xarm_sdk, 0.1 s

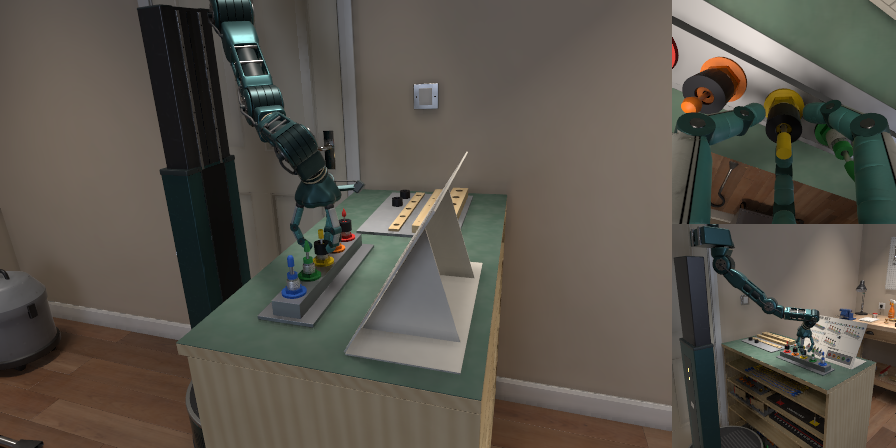R 451 -286 951, 0 0 -100, 2 -100 0, 42, tips 0 -29 152, 26 15 152, -25 15 152. Base. Camera 905 -1141 1332, -41 85 -33, 91 42 -7
arm.set_servo_cartesian([450.7, -286.3, 950.7, -179.8, -0.1, 1.1])
arm.set_gripper_position(242)
arm.move_thumb(0.0, -29.1, 152.3)
arm.move_index(25.5, 14.7, 152.0)
arm.move_middle(-25.5, 14.7, 152.0)
base.move(0.0, 0.0, 0.0)

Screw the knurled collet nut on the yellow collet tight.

arm.set_servo_cartesian([450.5, -286.3, 950.7, -179.8, -0.1, 1.1])
arm.move_thumb(0.0, -28.4, 152.3)
arm.move_index(25.5, 15.1, 152.0)
arm.move_middle(-25.7, 14.7, 152.0)
